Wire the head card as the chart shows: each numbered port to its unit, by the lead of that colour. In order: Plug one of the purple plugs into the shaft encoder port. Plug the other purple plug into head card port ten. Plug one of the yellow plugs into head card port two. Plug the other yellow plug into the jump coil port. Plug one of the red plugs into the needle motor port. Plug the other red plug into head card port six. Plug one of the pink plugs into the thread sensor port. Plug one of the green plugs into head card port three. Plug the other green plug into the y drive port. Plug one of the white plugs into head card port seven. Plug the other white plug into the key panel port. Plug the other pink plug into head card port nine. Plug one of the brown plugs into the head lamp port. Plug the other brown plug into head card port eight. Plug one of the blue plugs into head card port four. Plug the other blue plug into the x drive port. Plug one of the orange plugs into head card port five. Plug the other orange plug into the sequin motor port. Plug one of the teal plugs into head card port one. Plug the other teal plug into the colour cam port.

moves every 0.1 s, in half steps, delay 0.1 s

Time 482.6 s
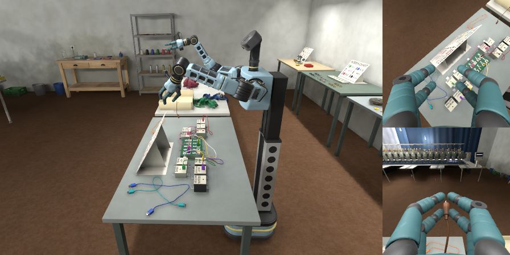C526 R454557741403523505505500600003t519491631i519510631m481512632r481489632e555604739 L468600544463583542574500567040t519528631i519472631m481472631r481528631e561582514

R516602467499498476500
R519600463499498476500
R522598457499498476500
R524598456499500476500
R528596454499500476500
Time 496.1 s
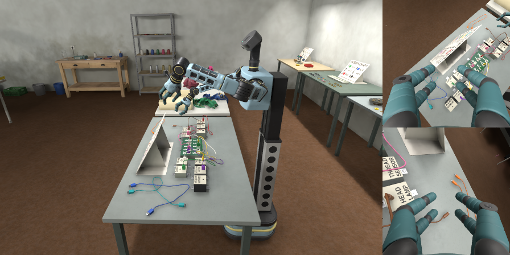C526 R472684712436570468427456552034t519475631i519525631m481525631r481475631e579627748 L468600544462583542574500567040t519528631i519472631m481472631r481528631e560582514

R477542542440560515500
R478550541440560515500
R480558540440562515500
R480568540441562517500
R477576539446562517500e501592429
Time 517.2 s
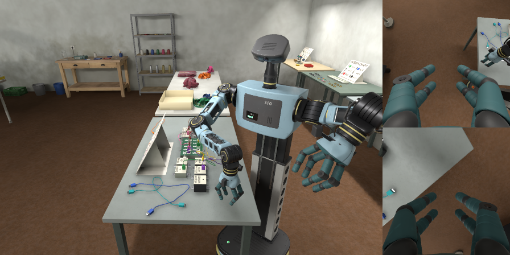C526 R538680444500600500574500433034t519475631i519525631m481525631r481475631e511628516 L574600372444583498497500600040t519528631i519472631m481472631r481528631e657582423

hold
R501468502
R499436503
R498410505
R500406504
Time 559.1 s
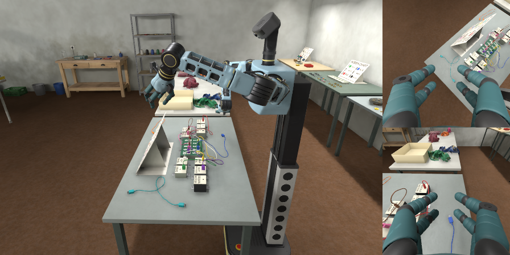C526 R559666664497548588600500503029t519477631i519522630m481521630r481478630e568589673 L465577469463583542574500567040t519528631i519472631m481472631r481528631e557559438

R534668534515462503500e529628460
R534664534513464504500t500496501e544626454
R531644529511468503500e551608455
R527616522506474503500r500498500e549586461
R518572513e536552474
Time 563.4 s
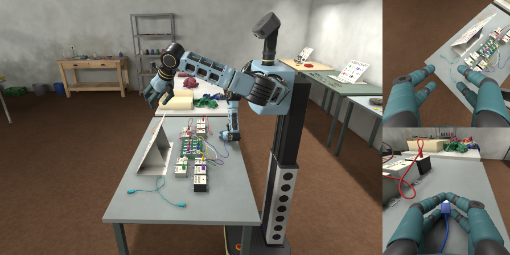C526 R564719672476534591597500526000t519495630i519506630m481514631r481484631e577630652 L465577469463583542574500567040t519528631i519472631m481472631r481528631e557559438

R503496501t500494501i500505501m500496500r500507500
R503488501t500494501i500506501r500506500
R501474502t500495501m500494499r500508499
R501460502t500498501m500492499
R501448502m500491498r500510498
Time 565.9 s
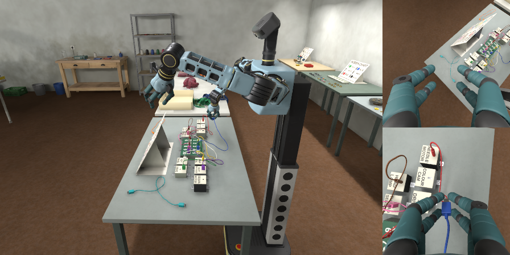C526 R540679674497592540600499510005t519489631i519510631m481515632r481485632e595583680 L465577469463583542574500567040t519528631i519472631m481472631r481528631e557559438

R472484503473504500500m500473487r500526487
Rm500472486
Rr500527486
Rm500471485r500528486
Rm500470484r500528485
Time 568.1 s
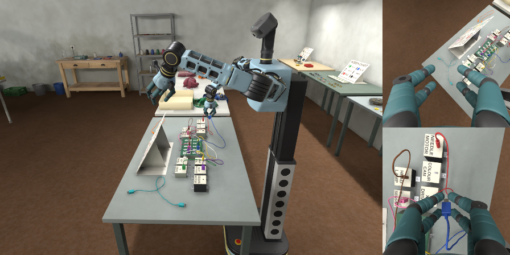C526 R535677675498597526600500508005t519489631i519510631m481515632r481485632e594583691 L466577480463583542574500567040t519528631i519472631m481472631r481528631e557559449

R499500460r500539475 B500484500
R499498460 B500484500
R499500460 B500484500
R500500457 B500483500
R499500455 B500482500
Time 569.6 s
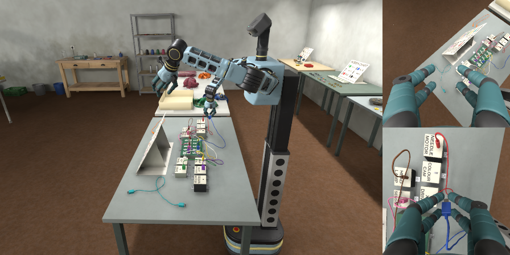C526 R535677675498597526600500507005t519489631i519510631m481515632r481485632e580590714 L467577506463583542574500567040t519528631i519472631m481472631r481528631e559559476

R500498457 B500483500
R499500460 B500483501
R499500460 B500484501
R500500462 B500485500
R501498463 B500486499
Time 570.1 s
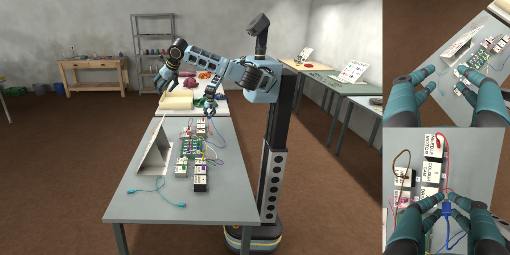C526 R535677675498597526600500508005t519489631i519510631m481515632r481485632e574593720 L467577515463583542574500567040t519528631i519472631m481472631r481528631e559559484

R502498465 B500487500
R501500468 B500487500
R499500469 B500488500
R501500472 B500489500
R500498475 B500490500
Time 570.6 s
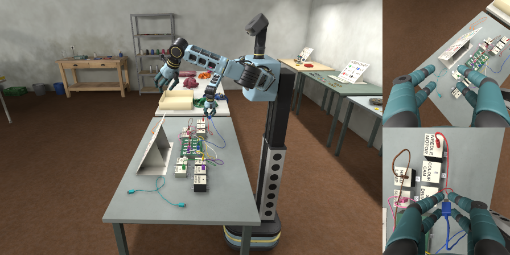C526 R535677675498597526600500508005t519489631i519510631m481515632r481485632e569596724 L468577522463583542574500567040t519528631i519472631m481472631r481528631e560559491

R500498475 B500491500
R501498479 B500492500
R501500481 B500493500
R501500484 B500493500
R500500487 B500495500
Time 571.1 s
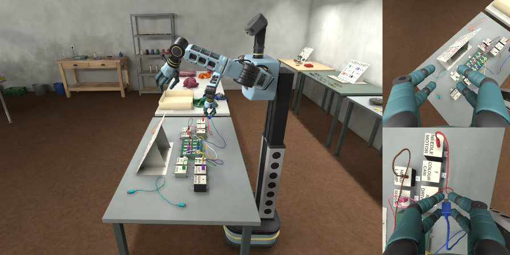C526 R535677674498597526600500508005t519489631i519510631m481515632r481485632e566597726 L468577526463583542574500567040t519528631i519472631m481472631r481528631e560559496

R502500490 B500496500
R503498492 B500497500
R502498495
hold
hold
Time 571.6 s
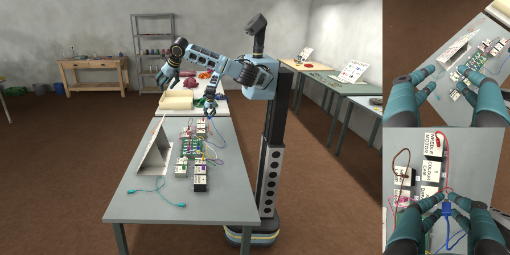C526 R535677674498597525600500508005t519489631i519510631m481515632r481485632e564598726 L468577528463583542574500567040t519528631i519472631m481472631r481528631e560559498

hold
hold
hold
R494508505488502499500
R484520508475506500500
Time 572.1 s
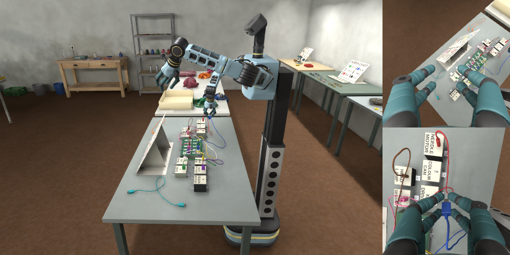C526 R535677674498597525600500508005t519489631i519510631m481515632r481485632e564598726 L468577528463583542574500567040t519528631i519472631m481472631r481528631e560559498

R472534512458510497500
R465544516445512499500
R460550519436514499500
R457550520436514502500
R459544517441512504500
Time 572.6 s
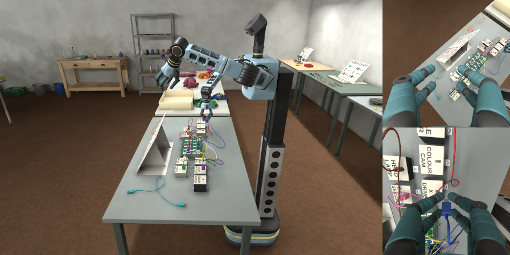C526 R528685675502600494600498501005t519489631i519510631m481515632r481485632e572597731 L468577528463583542574500567040t519528631i519472631m481472631r481528631e560559498

R467536515453512504500
R478522509469508505500
R489510506
hold
hold
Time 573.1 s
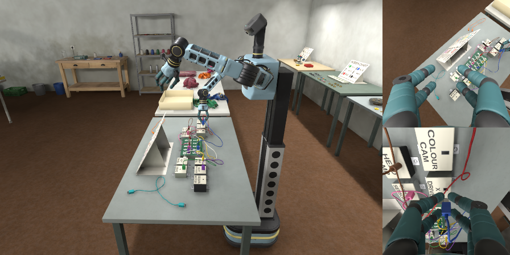C526 R523691677499595468600500495005t519489631i519510631m481515632r481485632e576598733 L468577528463583542574500567040t519528631i519472631m481472631r481528631e560559498

hold
hold
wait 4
R488500495
R473502492498500501500
R460506487
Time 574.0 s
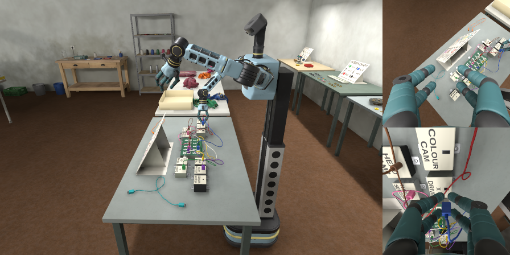C526 R522691677498595468600500495005t519489631i519510631m481515632r481485632e576598733 L468577528463583542574500567040t519528631i519472631m481472631r481528631e560559498

R457508486498502501500
R464518487498502501500
R476530492
R489542497
R497544499
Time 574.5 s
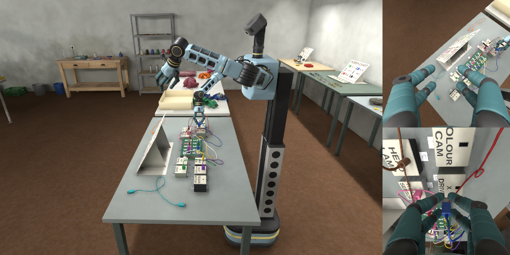C526 R514695674498594467600500494005t519489631i519510631m481515632r481485632e570602728 L468577528463583542574500567040t519528631i519472631m481472631r481528631e560559498

R502538499
R504526500
R513514504
R526504507
R535500511
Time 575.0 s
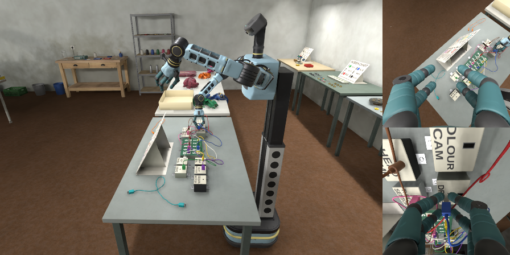C526 R515701674498594467600500494005t519489631i519510631m481515632r481485632e569605726 L468577528463583542574500567040t519528631i519472631m481472631r481528631e560559498

R538498512
R538498512e516486514
R535500511
R527500508
hold
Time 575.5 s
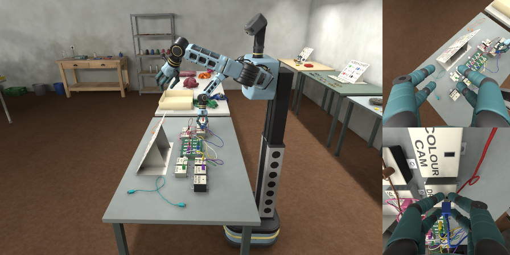C526 R522701677498594467600500494005t519489631i519510631m481515632r481485632e573603729 L468577528463583542574500567040t519528631i519472631m481472631r481528631e560559497

hold
R503500501
R501502502
R501506502
R501506502
R503506501
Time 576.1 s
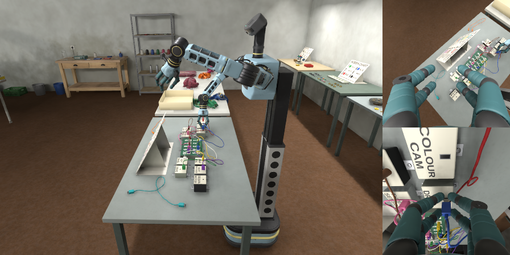C526 R523701677498594467600500494005t519489631i519510631m481515632r481485632e574602730 L468577528463583542574500567040t519528631i519472631m481472631r481528631e560559497

R504502498512500498500
R503500496526500498500
R503500496538500498500
R503500496540500499500
R502500499531500499500
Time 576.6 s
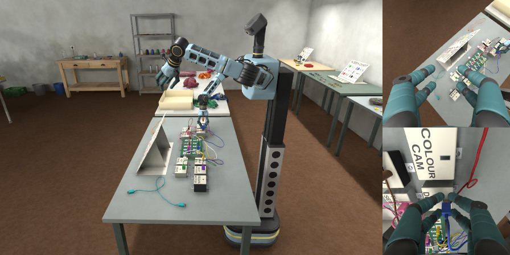C526 R523702677499597477600500494005t519489631i519510631m481515632r481485632e572603728 L468577528463583542574500567040t519528631i519472631m481472631r481528631e560559497

hold
hold
hold
hold
hold
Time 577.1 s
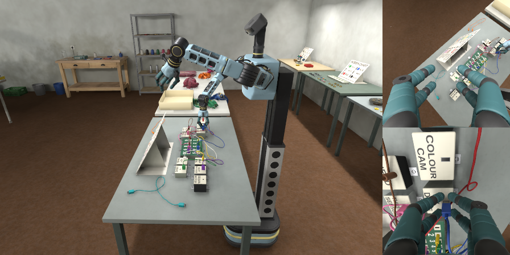C526 R523701676499599489600501494005t519489631i519510631m481515632r481485632e569604727 L468577528463583542574500567040t519528631i519472631m481472631r481528631e560559497

R502510508
R503514510
R503518510
R505520509
R504522507
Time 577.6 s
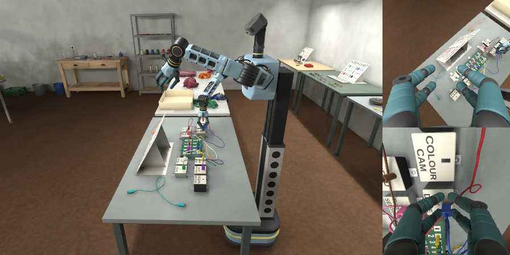C526 R522702677499599489600501494005t519489631i519510631m481515632r481485632e569604726 L468577528463583542574500567040t519528631i519472631m481472631r481528631e560559498

R504522507
hold
R504514507
hold
hold
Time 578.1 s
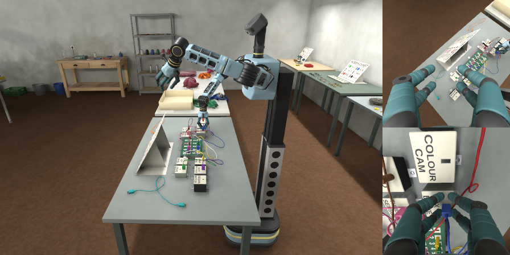C526 R523704677499599489600501494005t519489631i519510631m481515632r481486632e569605726 L468577528463583542574500567040t519528631i519472631m481472631r481528631e560559498

hold
hold
R503504505
R503498505
R503496505
R503494505
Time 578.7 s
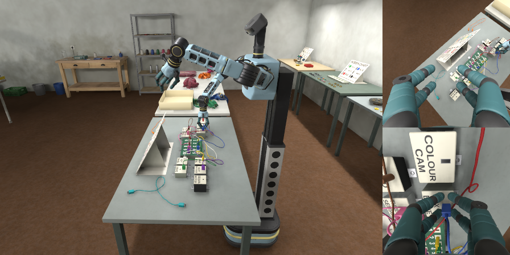C526 R523704677499599489600501494005t519489631i519510631m481515632r481485632e569605726 L468577528463583542574500567040t519528631i519472631m481472631r481528631e560559498

hold
R503496505
R503500505
R503504505t500494500i500506500m500467478r500533478
R503506505t500483500i500518500m500478483r500522483
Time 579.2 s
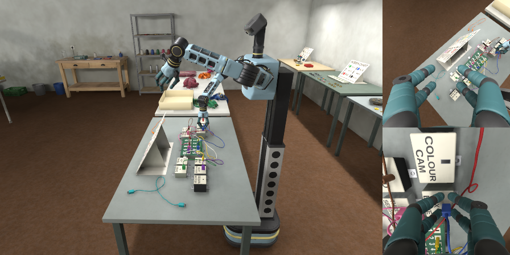C526 R523704677499599490600500494005t519489631i519511631m481515632r481485632e569604726 L468577528463583542574500567040t519528631i519472631m481472631r481528631e560559497

Ri500517500m500480485r500519485
Rm500483487r500517487
Rm500486490r500515490
Rm500488492r500513492
Rt500499500m500490494r500511494
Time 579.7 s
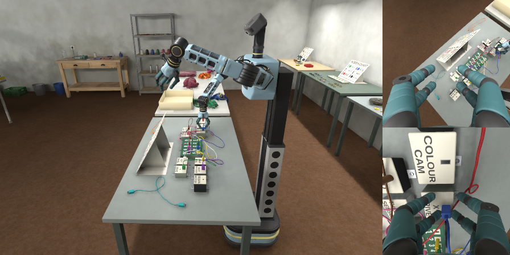C526 R523705677499599490600500494039t519473631i519528631m481515628r481484628e568605726 L468577528463583542574500567040t519528631i519472631m481472631r481528631e560559497

Rm500492495r500509495
Rm500494497r500507497
Rm500496499r500505498
Rm500498500r500503499
Rm500500501r500501500
Rm500502501r500499501
Rm500504502r500497502
Rm500506502r500495502
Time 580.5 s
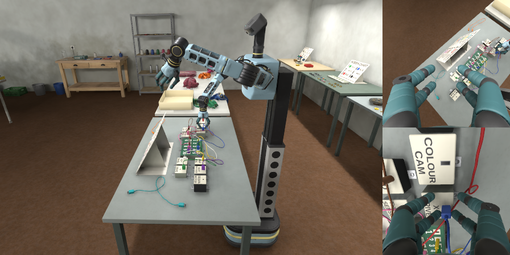C526 R523704678499600490600500494040t519472631i519528631m481517628r481482628e569605726 L468577528463583542574500567040t519528631i519472631m481472631r481528631e560559497

Rm500508502r500493502
Rm500508502r500492502
Rr500493502
Rm500504501
hold
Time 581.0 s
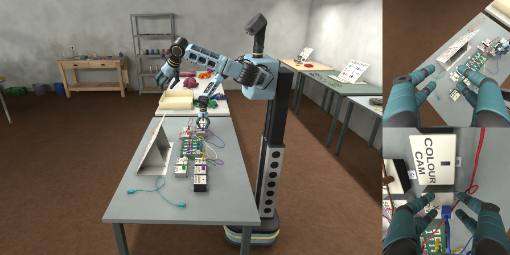C526 R523704678499600490600500494040t519472631i519528631m481527631r481474631e569605726 L468577528463583542574500567040t519528631i519472631m481472631r481528631e560559497

Rr500499500
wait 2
R503468501
R502434499502500499500
R497388499508500498500
R495358498514498497500
R486338498517498498500e493438517
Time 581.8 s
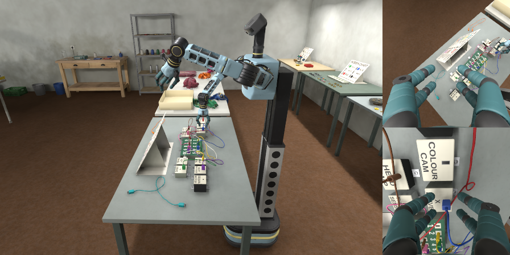C526 R522696678499600491600500494040t519472631i519528631m481528631r481472631e570601728 L468577528463583542574500567040t519528631i519472631m481472631r481528631e560559497

R478332498517498498500e488442511
R470330498512496498500e482444505
R464332496508496498500
R456332498508492498500
R445340495511484499500
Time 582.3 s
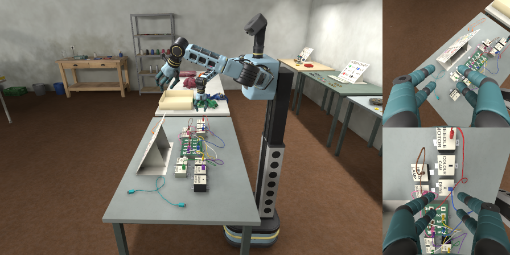C526 R517662677499600501600501496040t519472631i519528631m481528631r481472631e569589731 L468577528463583542574500567040t519528631i519472631m481472631r481528631e560559498

R416370490522466500500
R386406485530452500500
R379446484530454502500
R391472485522466502500
R429488490513482502500
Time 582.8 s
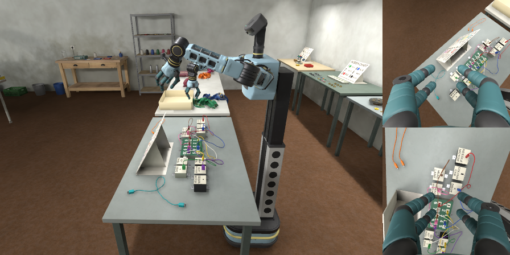C526 R500638676498599514598500518040t519472631i519528631m481528631r481472631e555583722 L468577528462583542574500567040t519528631i519472631m481472631r481528631e560559498

R465494498506492503500
R492498502
hold
hold
hold
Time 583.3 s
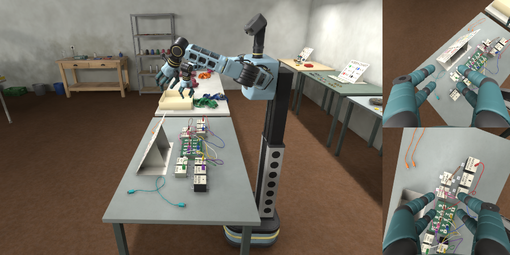C526 R490637675495598520597500526040t519472631i519528631m481528631r481472631e549582717 L468577528462583542574500567040t519528631i519472631m481472631r481528631e560559497

hold
hold
R501500502e495494496
hold
hold
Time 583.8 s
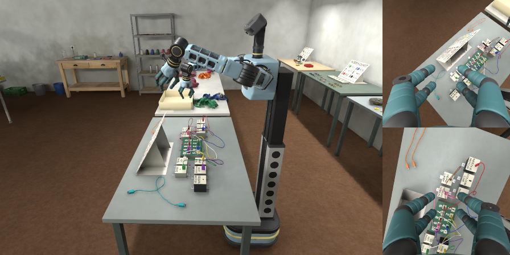C526 R490637674495598520597500526040t519472631i519528631m481528631r481472631e549582717 L468577528463583542574500567040t519528631i519472631m481472631r481528631e560559497

hold
hold
hold
B506495500
B516486500
B528475500
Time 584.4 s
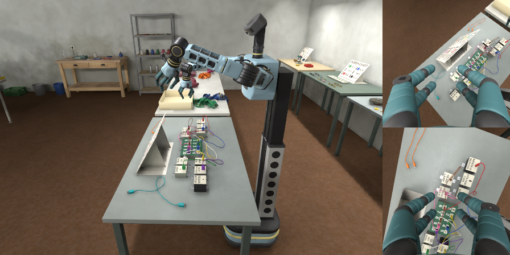C526 R490637675495598520597500526040t519472631i519528631m481528631r481472631e548582717 L468577528462583542574500567040t519528631i519472631m481472631r481528631e559559498

B537467499
B544462499
B547460499
B546460499
B541463499
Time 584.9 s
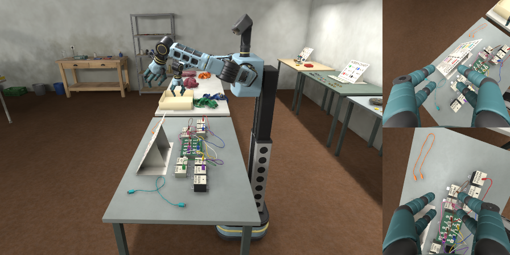C526 R471638694495598520597500526040t519472631i519528631m481528631r481472631e530582735 L448577547463583542574500567040t519528631i519472631m481472631r481528631e541559516

B534470500
B524479500
B512489500
hold
hold
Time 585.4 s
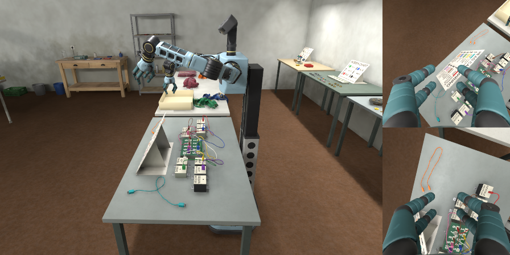C526 R456637709495598519597500525040t519472631i519528631m481528631r481472631e516582750 L433577562463583541574500567040t519528631i519472631m481472631r481528631e527559530

hold
hold
hold
hold
hold
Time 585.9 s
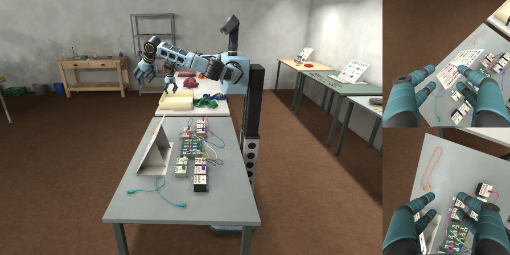C526 R457637707495598520597500526040t519472631i519528631m481528631r481472631e516582749 L435577560463583542574500567040t519528631i519472631m481472631r481528631e526559530

hold
hold
hold
hold
hold
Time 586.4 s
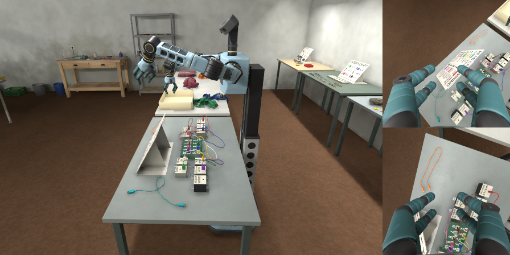C526 R457637707495598520597500526040t519472631i519528631m481528631r481472631e516582749 L435577561463583542574500567040t519528631i519472631m481472631r481528631e527559530

hold
R504504503 L504502503
R504512500e499514498 L505510502e496512502
R504526500e498528496 L504526500e496528502
R503540501e498542496 L503542501e496540502
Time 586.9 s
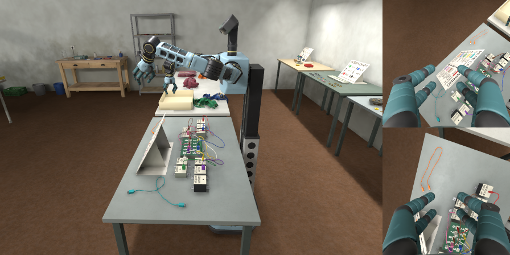C526 R457638707495598520597500526040t519472631i519528631m481528631r481472631e516582749 L434578561463583542574500567040t519528631i519472631m481472631r481528631e527559530

R501552502e498548496 L503552501e498548501
R501556502e498552496 L502556504e498550501
R501556502e498552496 L504552503e498552501
R504550503e499550498 L504548503e496550502
R504546503e499548498 L504544500e497546504
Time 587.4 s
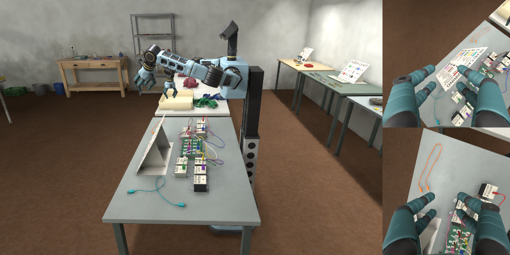C526 R457648707495598520597500526040t519472631i519528631m481528631r481472631e516591749 L434588561463583542575500567040t519528631i519472631m481472631r481528631e527569529

R504550503e499552498 L504550500e497550504
R503554501e498556496 L503552501e496554505
R503556501e498558496 L503556501e495558503
R503552501e498556496 L502552504e495554503
R503548501e498552496 L504548503e496550502
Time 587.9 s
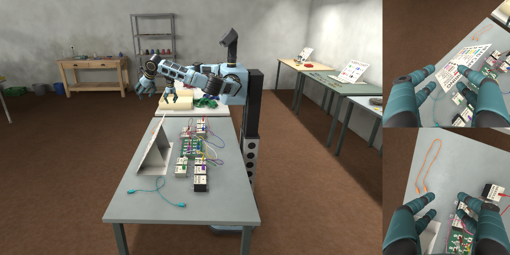C526 R457659707495598520597500526040t519472631i519528631m481528631r481472631e516602749 L434598561463583542574500567040t519528631i519472631m481472631r481528631e527580530

R503548501e498550496 L504548503e496548502
R503546501e498548496 L503544501e497546504
R503546501e496548497 L503546501e496546505
R503552501e498552496 L503550501e497552504
R503554501e499556498 L504554503e496556502
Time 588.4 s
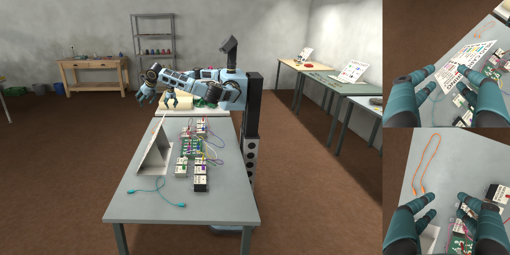C526 R457669707495598520597500526040t519472631i519528631m481528631r481472631e516612749 L434609561463583542574500567040t519528631i519472631m481472631r481528631e527590530

R503552501e499554498 L504552503e496554502
R501544502e499550498 L504544503e496548505
R501532502e497542499 L503530501e495540507
hold
R503506501
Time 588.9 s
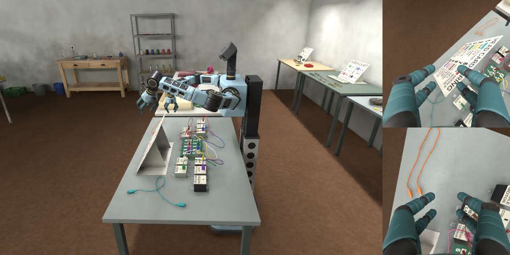C526 R457679707495598520597500526040t519472631i519528631m481528631r481472631e516623749 L434619561463583542574500567040t519528631i519472631m481472631r481528631e527600530

hold
hold
R500484500503498514500
R497466499506498533500
R495442498506498558500
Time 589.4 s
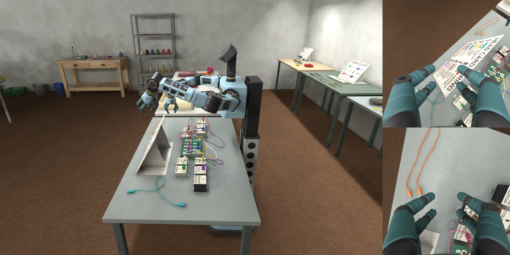C526 R457679707494598520597501526040t519472631i519528631m481528631r481472631e516624749 L434619561463583542574500567040t519528631i519472631m481472631r481528631e526601530

R495428498503500575500
R495422498499502584500
R494424501491504586500
R494432501481504584500
R492440502471502583500
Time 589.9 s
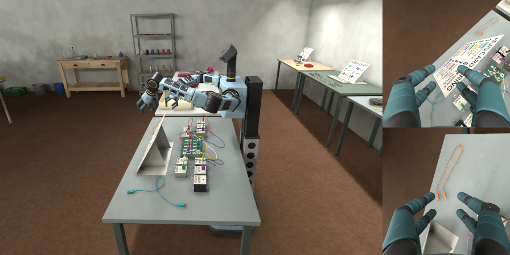C526 R454665707448583522585546525040t519472631i519528631m481528631r481472631e526622758 L435619561463583542575500567040t519528631i519472631m481472631r481528631e526601530

R491446505461494581500
R487450505457486577500
R479452507454472572500
R469456505456460566500
R455464505465448559500 L503500501
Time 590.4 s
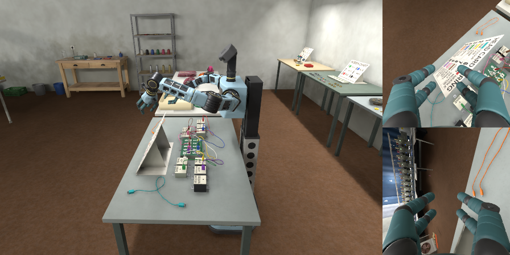C526 R450653707411545502545589509040t519472631i519528631m481528631r481472631e544625768 L435619561463583542575500567040t519528631i519472631m481472631r481528631e526601530

R443478503478438548500
R436510502492428529500
R437540501507424510500
R451556501520432494500
R465554502527444483500e444468484
